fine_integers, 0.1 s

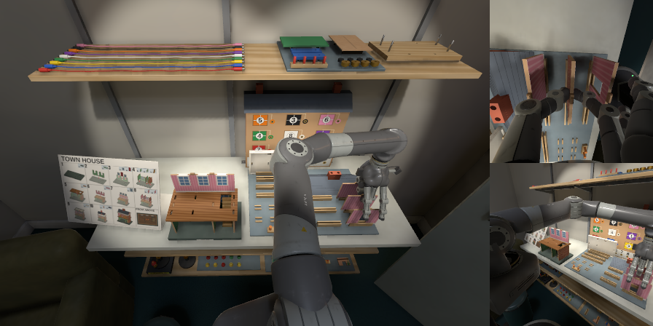R 435 -511 120, -8 3 -100, -96 28 9, 0, tips 0 -13 175, 30 107 170, 0 9 177, -30 106 171. Base. Camera 18 132 889, 68 -21 -70, -30 -96 0
43454,-51141,12048,18486,-24762,-1073,0,0,-1332,17488,3034,10683,16959,0,927,17717,-3034,10614,17077,0,0,0

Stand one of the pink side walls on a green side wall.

43521,-50964,14130,18592,-24678,-1072,0,0,729,16473,3034,9883,17359,0,-2327,15792,-3034,9994,17460,-7,1,-3
